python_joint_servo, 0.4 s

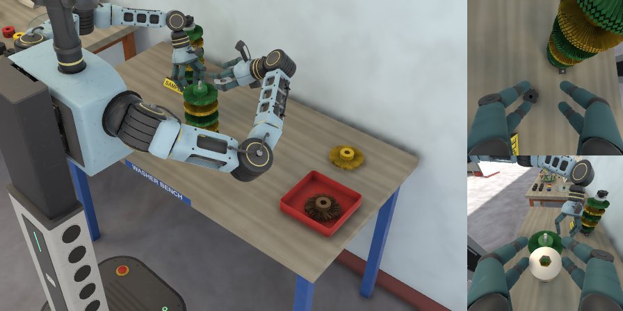R joints 52 41 -39 91 117 -83 30, 482 -84 303, -15 87 -47, 98 17 0, 48, tips 19 -33 131, 19 32 131, -19 33 131, -19 -33 131. L joints 85 36 -95 73 112 -72 33, 541 126 145, -11 -40 -91, -99 1 11, 43, tips 19 30 131, 19 -29 131, -19 -30 131, -19 29 131. Torso joints 674. Base. Camera -528 -1114 1244, 54 53 -66, 69 -72 0
right.servo_j([0.912, 0.723, -0.672, 1.596, 2.036, -1.448, 0.520])
right.gripper.move(0.048)
right.move_thumb(0.019, -0.033, 0.131)
right.move_index(0.019, 0.032, 0.131)
right.move_middle(-0.019, 0.033, 0.131)
right.move_ring(-0.019, -0.033, 0.131)
left.servo_j([1.479, 0.629, -1.665, 1.279, 1.952, -1.260, 0.569])
left.gripper.move(0.043)
left.move_thumb(0.019, 0.030, 0.131)
left.move_index(0.019, -0.029, 0.131)
left.move_middle(-0.019, -0.030, 0.131)
left.move_ring(-0.019, 0.029, 0.131)
torso.move(0.674)
base.move(0.000, 0.000, 0.000)

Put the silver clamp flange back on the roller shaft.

right.servo_j([0.923, 0.733, -0.690, 1.597, 2.050, -1.438, 0.515])
right.move_middle(-0.019, 0.030, 0.131)
right.move_ring(-0.019, -0.029, 0.131)
left.servo_j([1.508, 0.440, -1.863, 1.159, 1.734, -1.208, 0.815])
left.move_index(0.019, -0.030, 0.131)
left.move_ring(-0.019, 0.030, 0.131)
